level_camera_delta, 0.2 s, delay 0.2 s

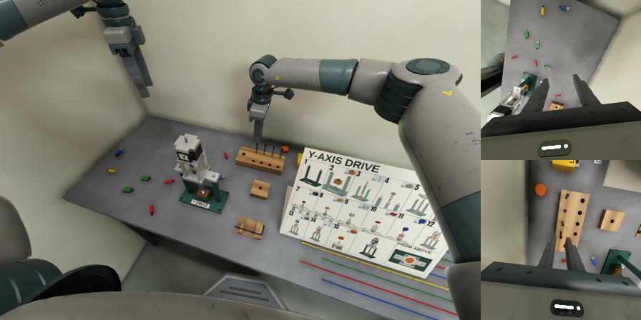R 71 491 529, 0 100 0, -30 0 -95, 22. L -300 290 543, 0 100 0, -17 0 98, 61. Base. Head 9 50. Camera 1396, 0 77 64, 100 0 0

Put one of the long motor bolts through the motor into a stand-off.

R500526500500500500500 L500500500 E500499
